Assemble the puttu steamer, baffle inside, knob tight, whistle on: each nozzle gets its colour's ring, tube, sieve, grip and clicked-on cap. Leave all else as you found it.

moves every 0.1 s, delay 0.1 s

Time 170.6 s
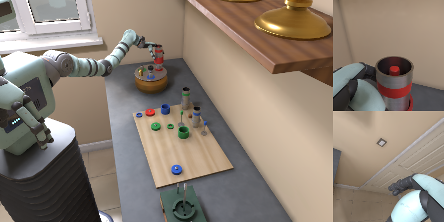C539 R444573327500600500591500458081t513490603i518589604m503590605e366575325 L490677613556573461443500418069t513502604i520420606m505420606e419664549

L497453498500500501500e506482507
L494453495501500501500
L486463486502501503500
L479476477504501505500t500498500i500501499m500502499
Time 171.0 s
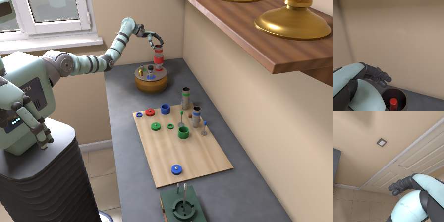C539 R444573327500600500591500458081t513490603i518589604m503590605e366575326 L489658612556574462443500418069t513502604i520420606m505420606e422658551

L475492468505501507500t500497501i500499500m500501500
L473505460506502509500t500492501i500502500m500503500
L475514457507502509500t500499500i500501500m500501500
L479520457506502509500t500496500i500503500m500503500
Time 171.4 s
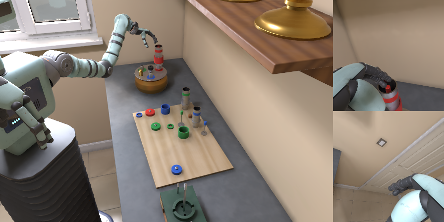C539 R443573327500600500591500458081t513490603i518589604m503590605e366575326 L479654599547582468443501418065t513499605i520420606m505422605e419668546

L483524457506503510500t500493500i500504500m500504500e487531477
L486527456506503510500t500502500i500500499m500499500e487530475
L490529456505502509500i500499500e486529473
L494531457505502509500e486526472
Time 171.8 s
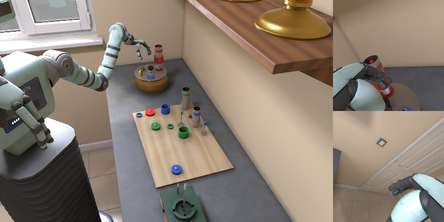C539 R444573327500600500591500458081t513490603i518589604m503590605e366575326 L471665581535591477441502419057t513494605i520424605m505425605e413682536

L497532458506502509500e486524471
L499533459506502509500e486521470
L502534459505502509500e485518471
L505533460505502508500
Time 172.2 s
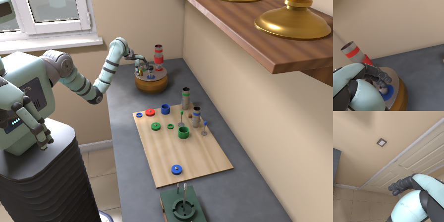C539 R444573327500600500591500458081t513490603i518589604m503590605e366575326 L470680563522597486439502421064t513499605i520422606m505422605e407693523

L507533461505502508500
L510534462505502508500
L512534465504502507500
L512532468504501506500
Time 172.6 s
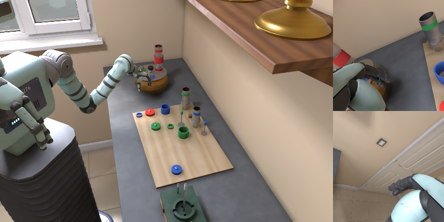C539 R443573327500600500591500458081t513490603i518589604m503590605e366575326 L473695545509599494437501422064t513499605i520422606m505422605e400699512

L512529473503501505500
L511526478503501503500e497502496
L507520486502501502500e497501500
L504513493e498500501
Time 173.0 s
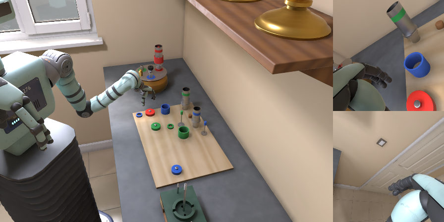C539 R444573327500600500591500458081t513490603i518589604m503590605e366575326 L478709533501600500436501423064t513499605i520422606m505422605e398700508

L501506498
hold
hold
hold
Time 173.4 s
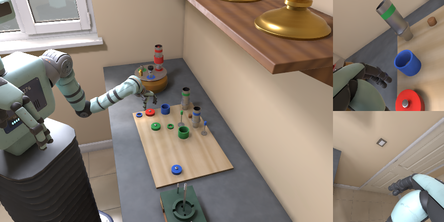C539 R443573327500600500591500458081t513490603i518589604m503590605e366575326 L480713531500600500435500424064t513499605i520422606m505422605e397700508

hold
hold
L500499501
hold
hold
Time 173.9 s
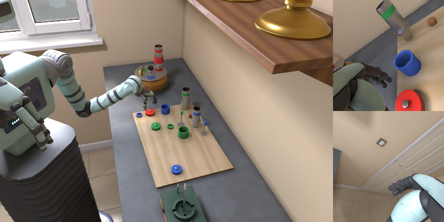C539 R443573327500600500591500458081t513490603i518589604m503590605e366575326 L480713531500600500435500424064t513499605i520422606m505422605e397700508

hold
L499504501
L499510501
L499517500
L498522500i500502500m500503500
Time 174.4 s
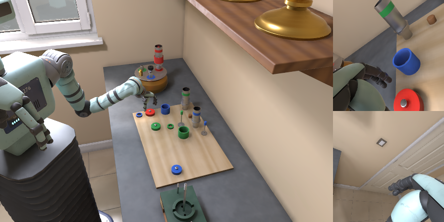C539 R443573327500600500591500458081t513490603i518589604m503590605e366575326 L480715532500600500435500424064t513499605i520422606m505422605e396700509

L498519500t500497500i500504500m500505500
L499512500m500505500
L499506500i500504500m500505500
Lt500498500i500504500m500505500
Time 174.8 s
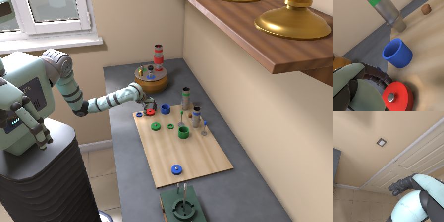C539 R443573327500600500591500458081t513490603i518589604m503590605e366575326 L480724532500600500435500424059t513497605i520425606m505426605e393700510

Lt500498500i500504500m500505500
Lt500497500i500504500m500505500
Li500504500m500505500
Lt500502500i500505500m500501500
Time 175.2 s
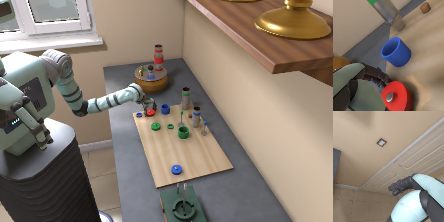C539 R443573327500600500591500458081t513490603i518589604m503590605e366575326 L480725531500600500435500424052t513495605i520430606m505431605e392700510

Li500505500
Lt500499500i500500499m500501500
Lt500491500i500501500m500504499
Lt501485499i499503499m500506498
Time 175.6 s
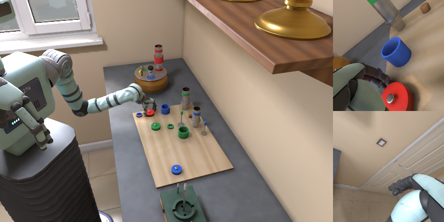C539 R443573327500600500591500458081t513490603i518589604m503590605e366575326 L480725531500600500435500424052t513497605i520433605m505432606e392700510

Lt501486499i499506499m500507498
Lt501486499i499508499m500508498
L499497501
L499492501m500508499
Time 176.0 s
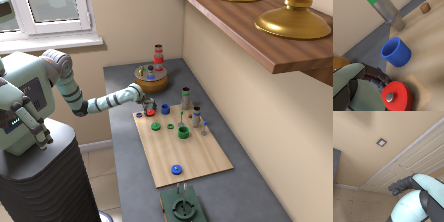C539 R443573327500600500591500458081t513490603i518589604m503590605e366575326 L480725531500600500435500424048t513494605i520433605m505433605e392700510

L499484501e506499501
L500472506500501500500e511498502
L501461512500502500500e517497503
L502456519500504500500e522495508
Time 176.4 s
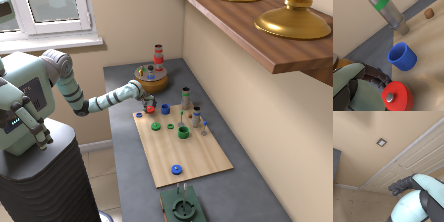C539 R443573327500600500591500458081t513490603i518589604m503590605e366575326 L480718533501600500435500424048t513494605i520433605m505434605e395700510

L503455527500506500500e525492514
L503456532500507501500e526488518
L503457534500507500500e526485521
L504459535501507500500e524483524
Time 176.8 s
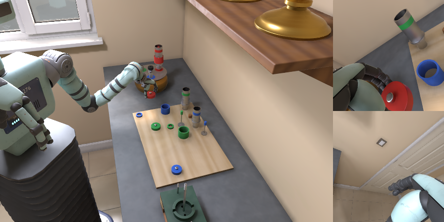C539 R443573327500600500591500458081t513490603i518589604m503590605e366575326 L481699544500600500429500430048t513494605i520433605m505434605e405697516

L504461536501507500500
L504461538500508500500
L504462539500508500500
L504464539501508499500
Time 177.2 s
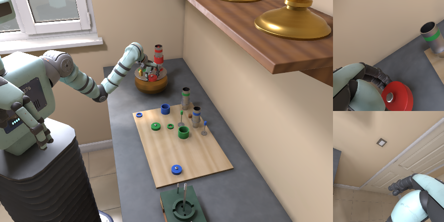C539 R443573327500600500591500458081t513490603i518589604m503590605e366575326 L483681560500600500421499439048t513494605i520433605m505434605e416688527

L504465540501508499500
L504466541500509500500
L504467542501509500500
L504469543501509499500t499486499
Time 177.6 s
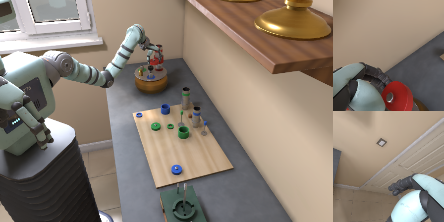C539 R444573327500600500591500458081t513490603i518589604m503590605e366575326 L486666578500600499413499450048t513494605i520433605m505434605e422673540

L504471544501509499500
L505474546501510499500
L505480547501510500500
L504492542501508500500
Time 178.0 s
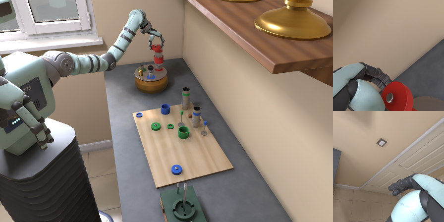C539 R444573327500600500591500458081t513490603i518589604m503590605e366575326 L489654598500600499407500464048t512494605i520433605m505434605e426653551

L503503533502506499500
L501510520502504499500
L499512509
L499508503
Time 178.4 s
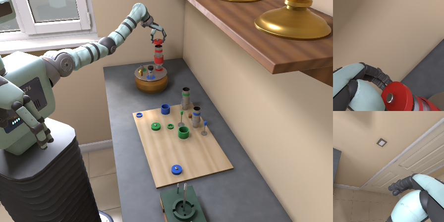C539 R444573327500600500591500458081t513490603i518589604m503590605e366575325 L491655612500600499404500474048t512494605i520433605m505434605e427636555

Lt502486499
hold
hold
hold
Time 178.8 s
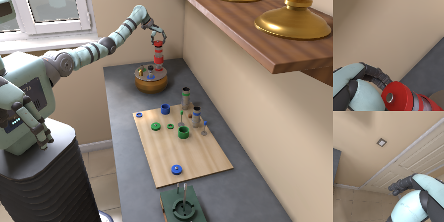C539 R444573327500600500591500458081t513490603i518589604m503590605e366575325 L491657613500600500404500474048t513494605i520433605m505434605e426636555

hold
L497498498
hold
hold
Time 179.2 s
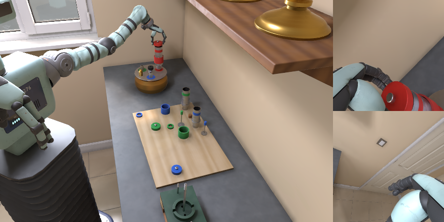C539 R444573327500600500591500458081t513490603i518589604m503590605e366575325 L491657613500600500404500473048t513494604i520433605m505434605e426637555

hold
L499499498504500497500
L499501496509500493500
L497503496510500492500
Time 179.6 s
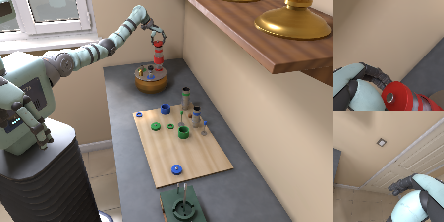C539 R444573327500600500591500458081t513490603i518589604m503590605e366575326 L491657613502600503404503474048t513494604i520433605m505434605e425640555

L496503497509500492500
L498502499505500495500
L500500501
L501499502
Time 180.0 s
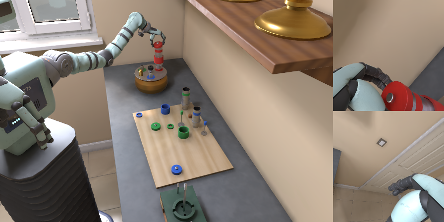C539 R443573327500600500591500458081t513490603i518589604m503590605e366575326 L491659613512598515405516474048t513494604i520433605m505434605e421653553

L502499503
L501500502497500502500
L500500501494500505500
L500501501493500506500
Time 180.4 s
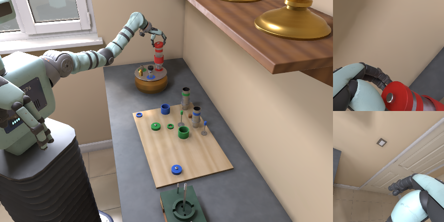C539 R444573327500600500591500458081t513490603i518589604m503590605e366575326 L492660614511599513404514474048t513494604i520433605m505434605e422650554

L499502500493500506500
L498502499494500505500
L497501498496500504500
L497499498498500502500
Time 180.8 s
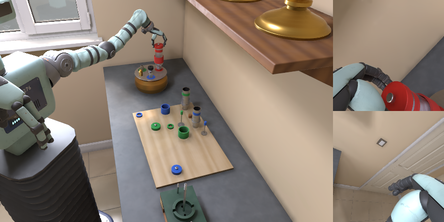C539 R444573327500600500591500458081t513490603i518589604m503590605e366575326 L492661614502600502404503473048t513494604i520433605m505434605e426641555

hold
hold
L499499500t500481498i500508499m500510497
L499500500t501467494i499515498m500516495
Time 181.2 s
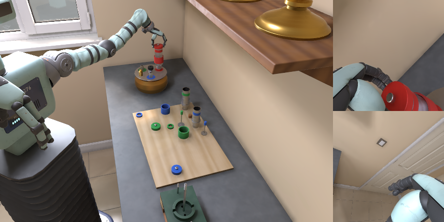C539 R444573327500600500591500458081t513490603i518589604m503590605e366575325 L491662613500600501404500473048t513494604i520433605m505434605e426640555

L498501500t503456487i498522495m499522492
L498503499t503456486
L498505499t504455485i497523494m499523491
L499508500499500500500
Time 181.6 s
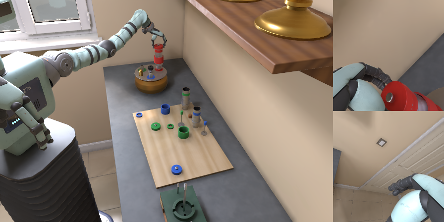C539 R443573327500600500591500458081t513490603i518589604m503590605e366575325 L491662613500600501404501473046t512493604i520434605m504435605e426640555

L499511500
L499513501
L499514502
L500513502
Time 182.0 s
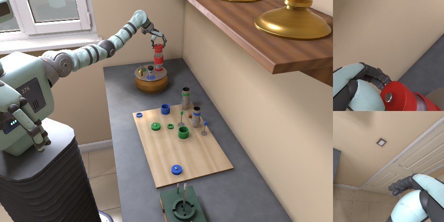C539 R443573326500600500591500458081t513490603i518589604m503590605e366575326 L491663613501600501404501473046t511493604i520434605m504435605e426640555

L500508502
L500503502
L500498502
L499494501
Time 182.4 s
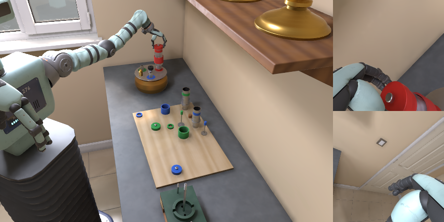C539 R443573327500600500591500458081t513490603i518589604m503590605e366575326 L491663613500600500404501473046t511493604i520434605m504435605e426640555

L498494500
hold
L497494498
hold
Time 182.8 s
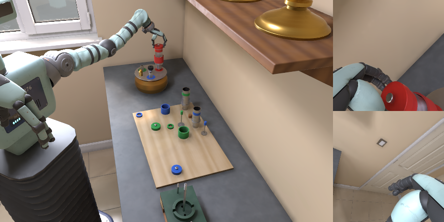C539 R444573327500600500591500458081t513490603i518589604m503590605e366575326 L492662614500600500404500473046t512493604i520434605m504435605e426639555

hold
hold
L499499499
L499501499t503465492i499518497m501517495
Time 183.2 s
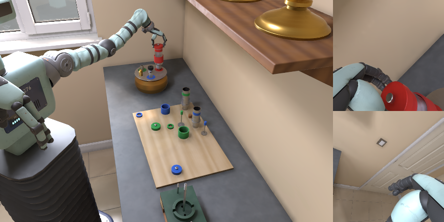C539 R444573327500600500591500458081t513490603i518589604m503590605e366575325 L492662614500600500404500473046t512493604i520434605m504435605e426639555

L498500499t501487499i500506499m500506499
Lt500501500i500499500m499500500
Lt500501500i499499500m499499500
Lt500501500i499498500m500499500
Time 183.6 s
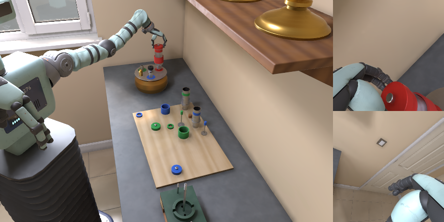C539 R443573327500600500591500458081t513490603i518589604m503590605e366575325 L491663613500600500404500473050t512495604i520433605m504434605e426639555

Lt500501500i500498500m500498500
Lt500504500i500494500m500495500
Lt501507500i500489500m501488500
Lt501504500i500492500m501491500
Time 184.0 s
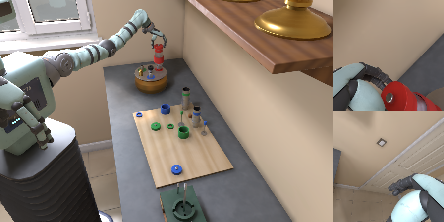C539 R444573327500600500591500458081t513490603i518589604m503590605e366575326 L492663614500600500404500473057t512498604i520428605m504430605e426639555

Lt501501500
L498497499t500498500
L498492499t500498500m501499500
L499486498
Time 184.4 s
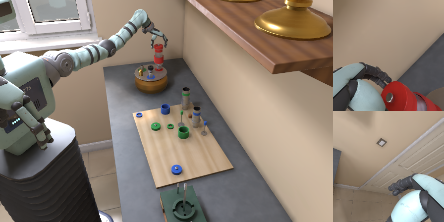C539 R444573327500600500591500458081t513490603i518589604m503590605e366575325 L491662614500600500404500473066t512501604i520422605m505422605e426639555

L500484492500499500500
L501486483500497500500
L502496470500495500500
L504506459500494500500t500496500i500503500m500503500
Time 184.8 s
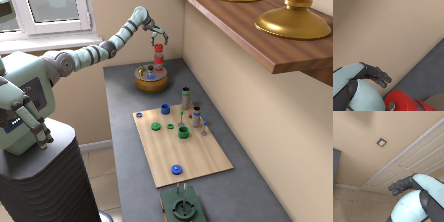C539 R443573327500600500591500458081t513490603i518589604m503590605e366575325 L492657608500600500405500470065t512500604i520422605m506422605e427641554

L505513453500493500500t500494500i500505500m500505500
L506517451499492500500t500494500i500505500m500505500
L506519452499492500500t500494500i500505500m500505500
L506520452499493500500t500495500i500505500m500505500
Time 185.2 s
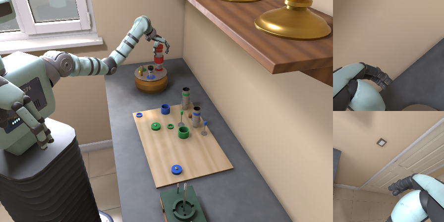C539 R444573327500600500591500458081t513490603i518589604m503590605e366575326 L495664588500600501409500459055t513494604i520427605m505426605e426661547

L505521452499493500500t500495500i500502500m500502500e502531473
L505521453499492500500t501483499i500508500m500508499
L506521453499492500500t500496500i500502500m500502500
L506522453499493500500t500503500
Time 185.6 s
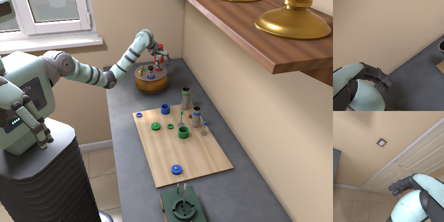C539 R444573327500600500591500458081t513490603i518589604m503590605e366575325 L498673567500600501414501449038t513484604i520433605m505433605e426675535

L506522454499493500500i500498500
L506523455499493500500
L505523455500493500500
L505523455500493500500
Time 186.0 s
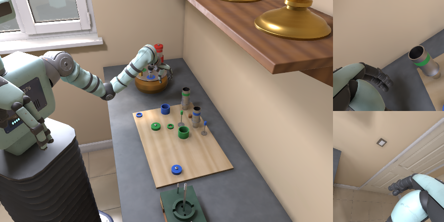C539 R444573327500600500591500458081t513490603i518589604m503590605e366575325 L501684547500600500420500439045t513489604i520432605m505432605e426684523

L506524455499493500500
L506525455499493500500
L505525456500493500500e497510475
L505525457500493500500e497508477
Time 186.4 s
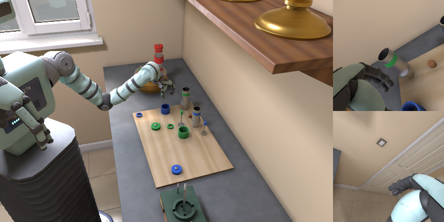C539 R443573327500600500591500458081t513490603i518589604m503590605e366575325 L504696527500600500428500431045t513490604i520432605m505432605e425691510

L505526459499493500500e498506477
L505526462499494500500
L504525467500495500500
L503523473500496500500
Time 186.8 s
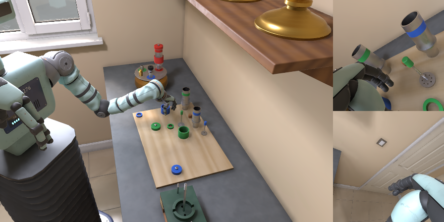C539 R443573327500600500591500458081t513490603i518589604m503590605e366575325 L507708509500600500435500424045t513490604i520432605m505432605e423694500

L501518483500497500500
L500512491
L499506497
L499501500
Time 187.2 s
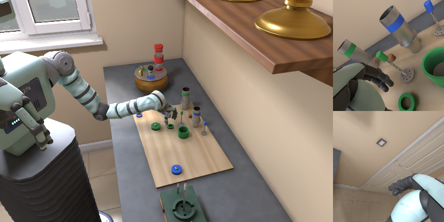C539 R443573327500600500591500458081t513490603i518589604m503590605e365575325 L508715502500600501438500422045t513490604i520432605m505432605e423695495

hold
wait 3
L500498501
L500498502
hold
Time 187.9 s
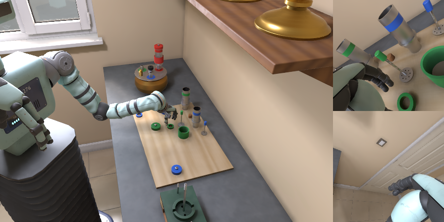C539 R443573327500600500591500458081t513490603i518589604m503590605e365575325 L508716502500600500438500422045t513490604i520432605m505432605e423695495

hold
hold
L499503500
L499508500
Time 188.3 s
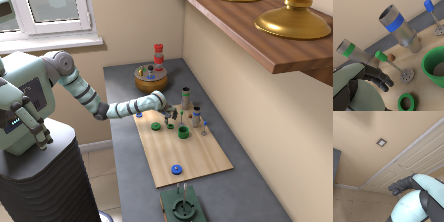C539 R443573327500600500591500458081t513490603i518589604m503590605e365575325 L508716502500600500438500422045t513490604i520432605m505432605e423694495

L499513501
L499518502t500496500i500503500m500503500
L499515501t500494500i500505500m500505500e497501508
L499509500m500505500
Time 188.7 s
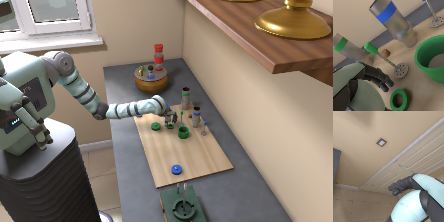C539 R443573327500600500591500458081t513490603i518589604m503590605e365575325 L508723503500600501438500422042t513488604i520433605m505433605e421695497

L499504501t500495500i500505500m500505500
Lt500496500i500505500m500505500
Li500505500m500505500
Lt500496500i500505500m500505500
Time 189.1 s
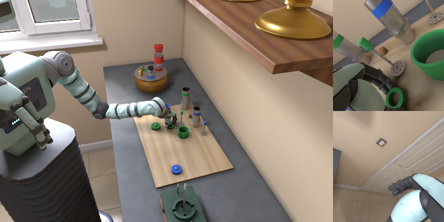C539 R443573327500600500591500458081t513490603i518589604m503590605e366575326 L508725503500600500438500422032t513484604i520439605m505439605e421695498

L499498500t500501500i500505500m500500499
L499493500t500497499i500501499m500502499
L498486503t501492499i500502499m500503499
L493479515t501487498i499503499m500505499
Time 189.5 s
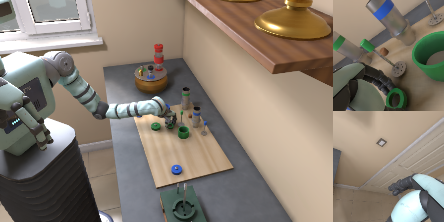C539 R444573327500600500591500458081t513490603i518589604m503590605e366575325 L508723503500600500438500422030t513484604i520442605m505441605e421695498

L488475528i499504499
L484474537i499506499m500506498
L482474543500499500500
L481475545e492499522
